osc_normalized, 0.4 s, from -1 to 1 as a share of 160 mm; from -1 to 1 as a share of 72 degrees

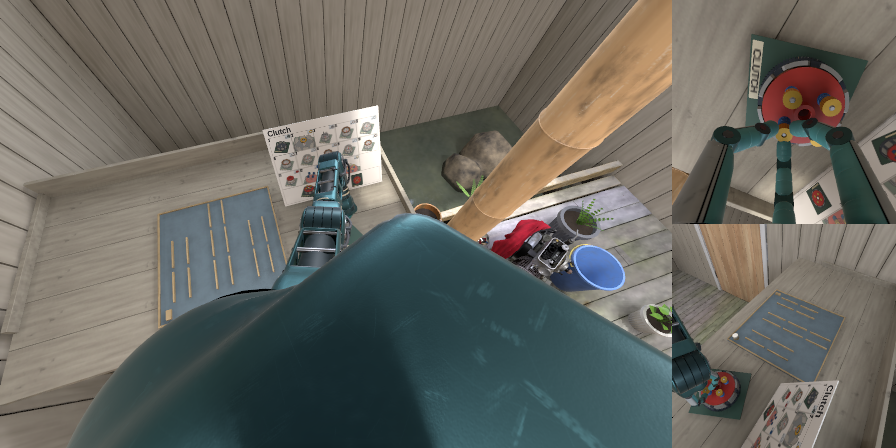R 303 -384 96, 0 0 -100, 87 -49 0, 16, tips 0 -16 152, 14 8 151, -14 8 151. Base. Head -53 63. Camera 68 -51 885, 28 -36 -89, -79 -61 0

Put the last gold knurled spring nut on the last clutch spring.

[0.002, 0.003, -0.005, -0.002, 0.001, 0.041, 0.79, 0.000, -0.058, 0.025, 0.057, 0.038, 0.027, -0.069, 0.034, 0.032, 0.000, 0.000, 0.000, 0.000, 0.000]
